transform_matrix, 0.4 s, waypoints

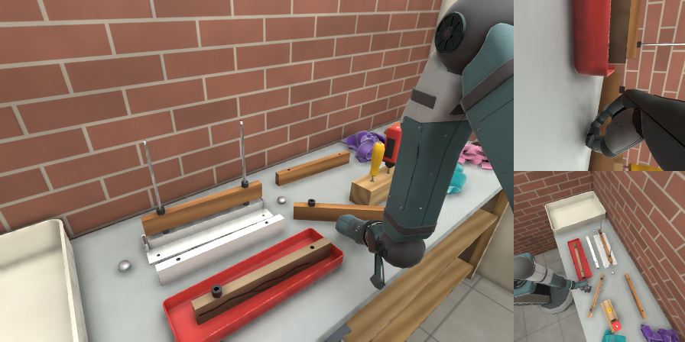R 505 -188 15, 34 -66 -67, 93 36 12, 5, tips 16 33 124, 20 61 127, 6 43 74. Base. Camera 105 299 527, 79 -39 -48, -46 -89 -3
matrix: -0.163 0.925 0.343 0.505 0.657 0.361 -0.662 -0.188 -0.736 0.117 -0.666 0.015; gripper: 0.005; thumb: 0.016 0.033 0.124; index: 0.020 0.061 0.127; middle: 0.006 0.043 0.074
base: 0.000 0.000 0.000

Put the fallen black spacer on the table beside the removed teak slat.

matrix: -0.166 0.926 0.339 0.505 0.657 0.360 -0.662 -0.188 -0.735 0.113 -0.668 0.014; gripper: 0.016; thumb: 0.015 0.022 0.125; index: 0.021 0.064 0.127
